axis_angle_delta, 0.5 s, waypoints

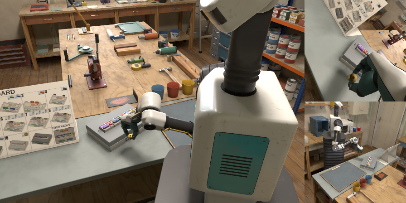R 332 -339 115, 0 0 -100, 88 -47 0, 10, tips 15 29 124, 15 64 125, 7 44 63, -10 42 56, -22 42 51. Base. Camera 68 463 812, 17 -83 -53, -98 -20 -1

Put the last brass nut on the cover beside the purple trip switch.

position: 12.3 -4.1 0.0; rotation: 0.00 0.00 1.00 12.1; gripper: 0.0; thumb: 0.1 0.9 -0.2; index: 0.1 -1.0 -0.3; middle: 0.0 0.0 0.0; ring: 0.0 -0.1 0.0; little: 0.1 -0.1 0.0
base: 0.0 0.0 0.0
